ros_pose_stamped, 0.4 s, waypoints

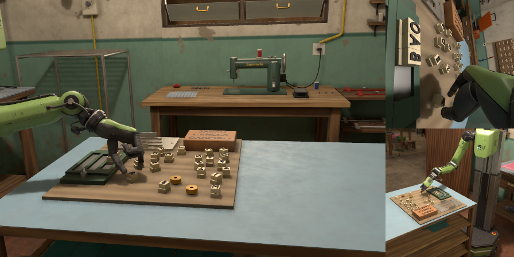R 528 -364 50, 22 -59 -77, 94 35 0, 14, tips 15 26 124, 15 68 125, 6 43 74, -10 40 66. Base. Camera 576 -1283 407, 12 95 -27, 99 -13 -3
pose: {position: {x: 0.5284, y: -0.3639, z: 0.0503}, orientation: {x: 0.538, y: 0.773, z: -0.190, w: 0.277}}
gripper: {position: 0.0143}
thumb: {thumb_x: 0.0151, thumb_y: 0.0261, thumb_z: 0.1244}
index: {index_x: 0.0154, index_y: 0.0676, index_z: 0.1252}
middle: {middle_x: 0.0060, middle_y: 0.0432, middle_z: 0.0740}
ring: {ring_x: -0.0098, ring_y: 0.0402, ring_z: 0.0658}
base: {forward: 0.0000, left: 0.0000, turn_left: 0.000}

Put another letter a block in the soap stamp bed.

pose: {position: {x: 0.5287, y: -0.3633, z: 0.0349}, orientation: {x: 0.471, y: 0.792, z: -0.197, w: 0.335}}
gripper: {position: 0.0141}
thumb: {thumb_x: 0.0154, thumb_y: 0.0263, thumb_z: 0.1244}
index: {index_x: 0.0152, index_y: 0.0677, index_z: 0.1252}
middle: {middle_x: 0.0059, middle_y: 0.0433, middle_z: 0.0741}
ring: {ring_x: -0.0098, ring_y: 0.0402, ring_z: 0.0659}
